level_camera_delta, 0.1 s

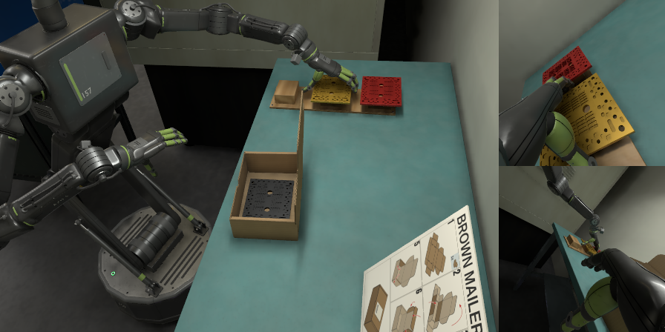R -310 724 813, 33 88 35, 59 -48 66, 96, tips 15 -12 123, 21 101 126, 4 106 125, -12 106 121, -28 104 102. L 179 804 1144, 4 100 -7, -97 6 24, 96, tips 15 36 106, 21 -129 107, 4 -130 108, -12 -131 105, -31 -125 84. Base. Camera 1690, -8 69 72, 99 11 0

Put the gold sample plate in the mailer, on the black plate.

R500500500t500500500i500504498m500500500r500500500l500500500 L500505501t500500500m500500500r500500500l500500500 B500500500
